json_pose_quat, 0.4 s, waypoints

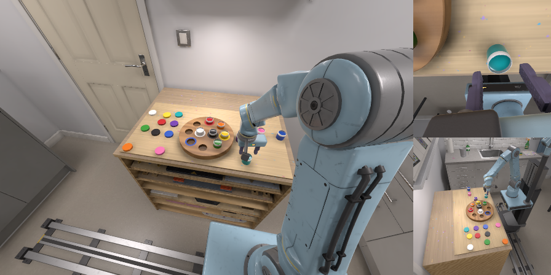R 430 120 81, 0 0 -100, 18 -98 0, 51. Base. Camera 19 199 582, 67 12 -73, 18 -98 0
{"arm": {"position": [0.430, 0.120, 0.081], "rotation": [0.001, -0.996, -0.090, 0.001], "gripper": 0.051}, "base": [0.000, 0.000, 0.000]}

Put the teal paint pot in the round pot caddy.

{"arm": {"position": [0.429, 0.115, 0.076], "rotation": [0.000, -0.996, -0.084, 0.002]}}
